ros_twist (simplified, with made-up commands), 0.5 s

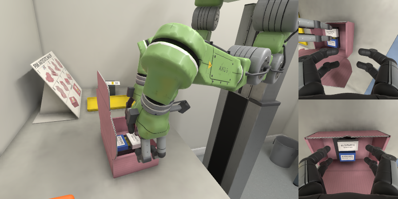R 495 140 105, 14 2 -99, -17 99 0, 88, tips 18 -52 146, 18 52 147, -18 52 147, -18 -52 147. L 516 301 150, 6 -43 -90, -14 89 -43, 43, tips 19 30 130, 18 -29 130, -18 -29 131, -18 29 131. Base. Camera 598 630 410, -26 -89 -39, -97 25 7

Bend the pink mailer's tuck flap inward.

right_twist: {linear: {x: -0.001, y: -0.018, z: 0.027}, angular: {x: 0.09, y: 0.11, z: -0.19}}
right_gripper: {position: 0.064}
right_thumb: {thumb_x: 0.000, thumb_y: 0.025, thumb_z: -0.011}
right_index: {index_x: 0.000, index_y: -0.026, index_z: -0.013}
right_middle: {middle_x: 0.000, middle_y: -0.028, middle_z: -0.015}
right_ring: {ring_x: 0.000, ring_y: 0.028, ring_z: -0.014}
left_twist: {linear: {x: -0.004, y: -0.005, z: -0.007}, angular: {x: -0.04, y: 0.10, z: 0.18}}
left_gripper: {position: 0.043}
left_thumb: {thumb_x: 0.000, thumb_y: 0.000, thumb_z: 0.000}
left_index: {index_x: 0.000, index_y: 0.000, index_z: 0.000}
left_middle: {middle_x: 0.000, middle_y: 0.000, middle_z: 0.000}
left_ring: {ring_x: 0.000, ring_y: 0.000, ring_z: 0.000}
cmd_vel: {linear: {x: 0.000, y: 0.000}, angular: {z: 0.000}}
